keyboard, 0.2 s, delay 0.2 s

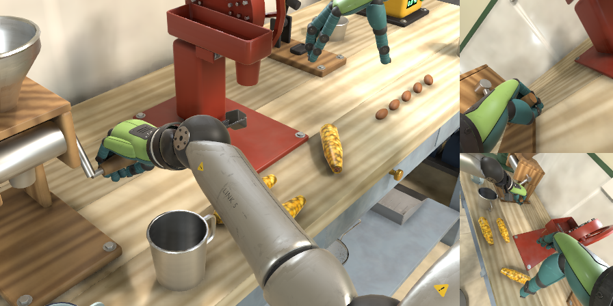R 197 373 814, 0 100 0, -99 0 11, 96, tips 15 -12 123, 21 106 124, 4 106 125, -13 107 122, -28 104 102. L -160 520 696, -34 91 24, 67 42 -62, 0, tips 14 -45 122, 22 -51 126, 4 -48 124, -12 -47 122, -27 -53 109. Camera 605, 0 57 82, 100 0 0

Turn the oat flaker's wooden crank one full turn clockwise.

L> d13 r21 s11 k1
